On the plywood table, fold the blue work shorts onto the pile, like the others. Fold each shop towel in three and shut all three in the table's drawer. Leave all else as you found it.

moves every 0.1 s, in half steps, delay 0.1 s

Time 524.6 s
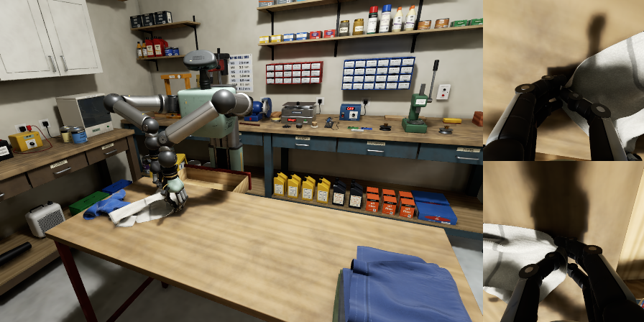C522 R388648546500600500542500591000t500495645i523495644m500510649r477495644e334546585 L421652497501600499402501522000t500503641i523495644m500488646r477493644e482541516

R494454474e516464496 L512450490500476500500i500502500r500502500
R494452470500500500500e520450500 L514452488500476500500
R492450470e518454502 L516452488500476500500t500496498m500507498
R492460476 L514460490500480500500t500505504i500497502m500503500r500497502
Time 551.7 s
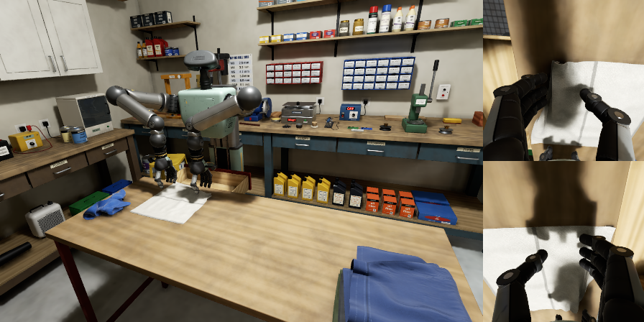C522 R394647547500600500541500591051t500465645i523533647m500533646r477533647e341537582 L445647527501600500459501409052t500536645i523467647m500466647r477467647e507540514

L506514498t500497500i500502500m500502500r500502500
L506518498498498502500t500495499i500503500m500502500r500502500e500508498
L504522496t500501500i500501500
L504524498
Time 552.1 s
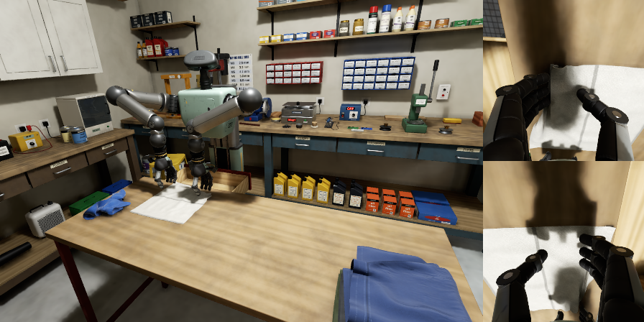C522 R394647547500600500541500591051t500465645i523533647m500533646r477533647e341537582 L446650526500600500459500409044t500531645i523470647m500469646r477470646e508542514

L502522500
L500518502i500499500
L500512504
L500506502
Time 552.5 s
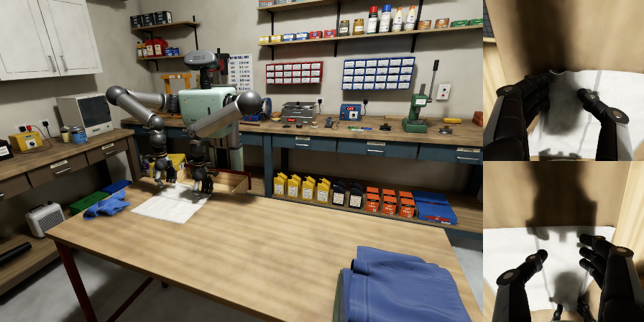C522 R394647547500600500541500591051t500465645i523533647m500533646r477533647e341537582 L446655526500600500459500409044t500531644i523471646m500470646r477470646e507545513

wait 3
L500500502
hold
L500502502502500498500
L500504502
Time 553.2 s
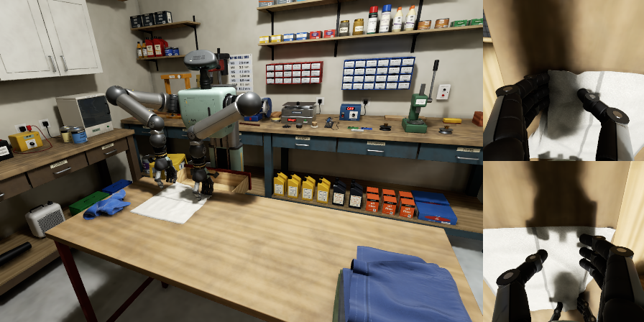C522 R394647547500600500541500591051t500465645i523533647m500533646r477533647e341537582 L446656526500600500459500409045t500532644i523470646m500470646r477470646e507545513

L500502502502500500500
hold
L500502504t500503500i500497500m500498500r500497500
L502502506t500504501i500497501
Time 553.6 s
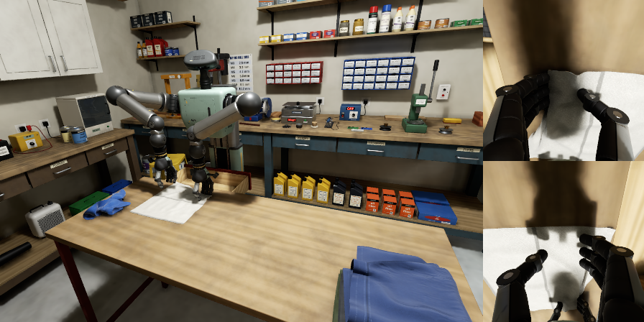C522 R394647547500600500541500591051t500465645i523533647m500533646r477533647e341537582 L446656526500600501459501409044t500531644i523470646m500470646r477470646e507546513

L502502508t500506501i500495501m500496500r500496500
L502502508t500507501i500494501r500497500
L502502508t500507501i500493500m500497500r500497500
L502502508t500508500i500491500m500496500r500496500
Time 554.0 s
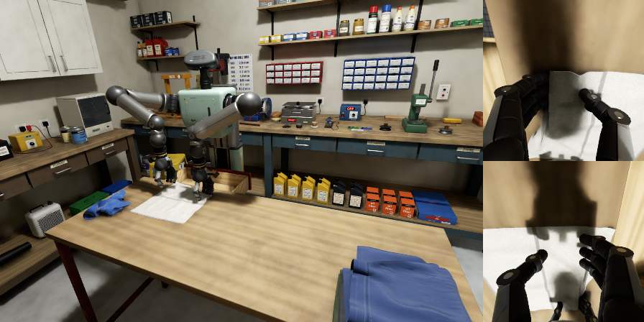C522 R394647547500600500541500591051t500465645i523533647m500533646r477533647e341537582 L447656527500600501459501409052t500535645i523467647m500466646r477466646e507546513

L502502508m500497500r500497500
L502502508t500509500m500495500r500495500
L504502508m500497500r500497500
L504502508t500509500i500495500m500495500r500495500
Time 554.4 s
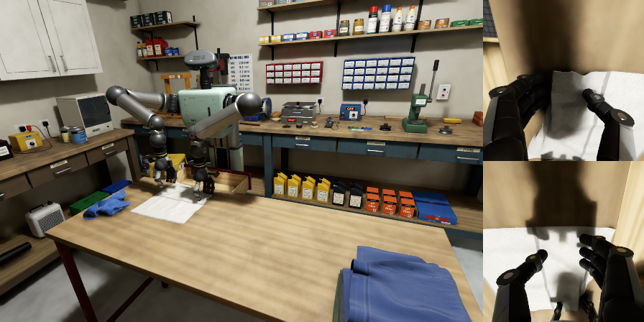C522 R394647547500600500541500591051t500465645i523533647m500533646r477533647e341537582 L447656528500600501459501409062t500542645i523461647m500462646r477462646e507546513

L504502508i500495500
L504502508t500509500i500492500m500495500r500495500
L504502508i500493500
L502502508t500507500i500491500m500495500r500495500
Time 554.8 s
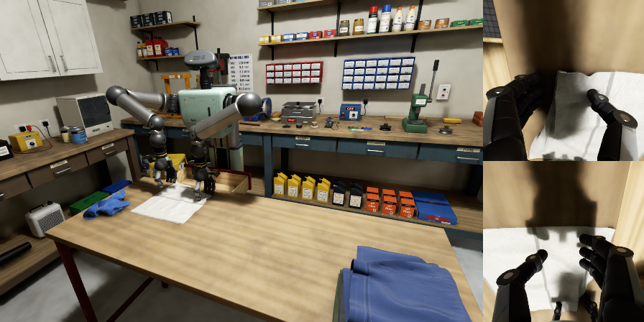C522 R394647547500600500541500591051t500465645i523533647m500533646r477533647e341537582 L447656529500600501459501409074t500549645i523456646m500457646r477457646e507546513

L502502508t500506500i500492500m500495500r500496500
L504502508t500506500i500492500m500495500r500495500
L504502508i500494500m500496500r500496500
L504504508t500505500m500495500r500495500
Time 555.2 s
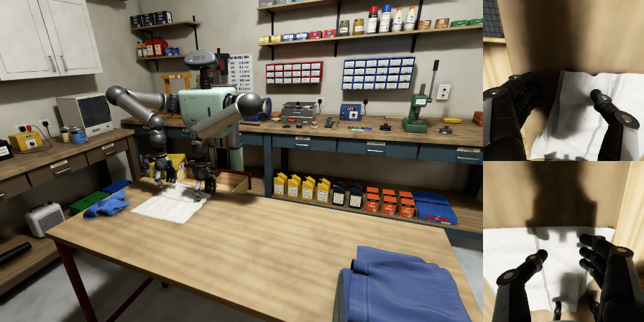C522 R394647547500600500541500591051t500465645i523533647m500533646r477533647e341537582 L448656530500600501459501409085t500555645i523447646m500452646r477452646e508546513

L504502508i500501500
L504502508t500505499i500500501m500493500r500494500
L504502508t500503500i500501500m500496500r500497500
L504504508t500504500i500497500m500495500r500495500
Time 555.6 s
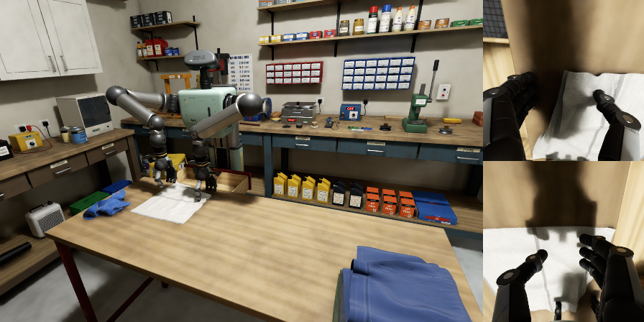C522 R394647547500600500541500591051t500465645i523533647m500533646r477533647e341537582 L448656531500600501459501409095t500559644i523446647m500447646r477447647e508546513

L504504508t500502500i500497500m500498500r500498500
L504502508t500504500i500492500m500496500r500495500
L504502508t500501500i500495500m500498500r500498500
L504502508t500503500i500492499m500495500r500495500
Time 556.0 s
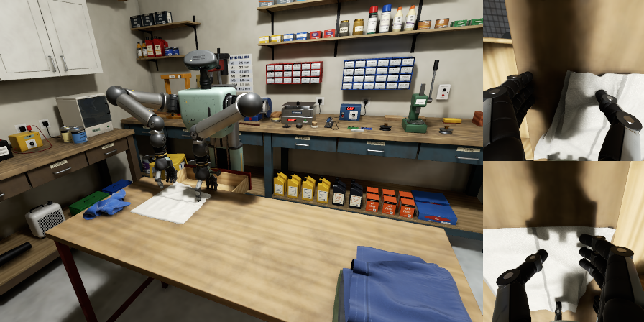C522 R394647547500600500541500591051t500465645i523533647m500533646r477533647e341537582 L449656532500600501459501409102t500563644i523443647m500443647r477443647e508546513

L504502508t500503500i500493499r500496500
Li500495500
Li500500501
hold
